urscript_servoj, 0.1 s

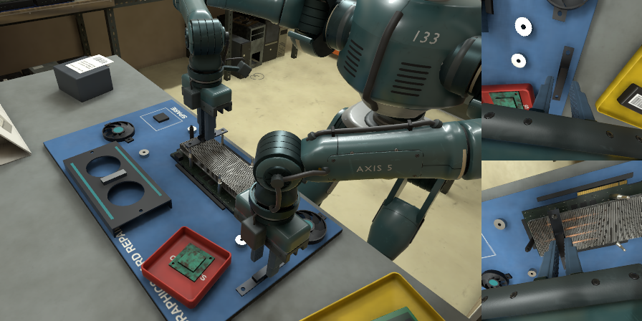R joints 103 53 -100 114 -82 87 -116, 414 -216 96, 0 0 -100, 7 100 0, 11. L joints 102 16 -112 73 106 -76 49, 540 76 52, 0 0 -100, 7 100 0, 27. Torso joints 298. Base. Camera 833 283 544, -57 -53 -63, -71 70 5
servoj([1.7997, 0.9304, -1.7470, 1.9866, -1.4381, 1.5220, -2.0256]) # right
rq_move(230) # right
servoj([1.7721, 0.2806, -1.9483, 1.2733, 1.8572, -1.3325, 0.8470]) # left
rq_move(193) # left
set_torso([0.298])
set_base([0.000, 0.000, 0.0000])

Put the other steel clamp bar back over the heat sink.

servoj([1.7776, 0.9314, -1.7563, 1.9877, -1.4607, 1.5021, -2.0257]) # right
rq_move(254) # right
servoj([1.7489, 0.2779, -1.9539, 1.2709, 1.8413, -1.3138, 0.8493]) # left
